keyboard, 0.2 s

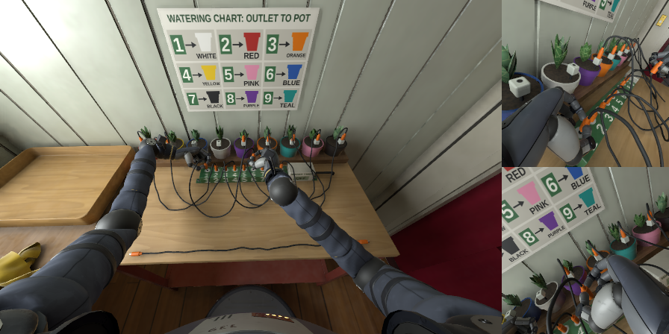R 6 429 439, -71 42 57, 62 -2 79, 2, tips 18 34 106, 18 57 108, 6 45 62, -10 43 56, -22 42 51. L -184 526 474, 67 59 -44, -55 -1 -84, 2, tips 18 -34 107, 18 -57 108, 6 -45 63, -10 -43 56, -22 -42 51. Base. Head 0 48. Camera 592, 0 74 67, 100 0 0

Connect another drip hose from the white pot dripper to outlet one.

R> x2 L> f1 i1 x2
